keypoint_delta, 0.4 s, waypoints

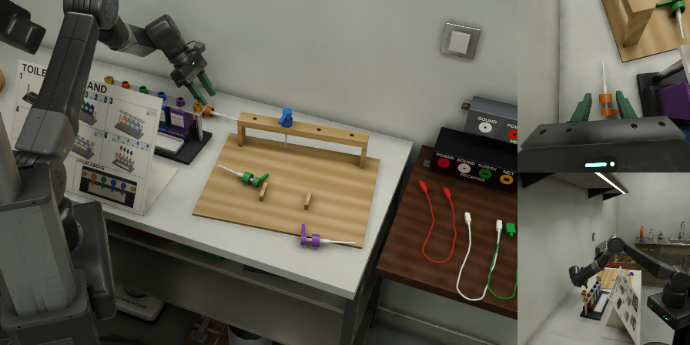R -140 1184 1620, 52 82 -24, -42 0 -91, 45. Base. Camera 2095, 1 67 74, 100 -1 0

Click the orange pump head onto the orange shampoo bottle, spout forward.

R499537498498502502498502502 B500500500
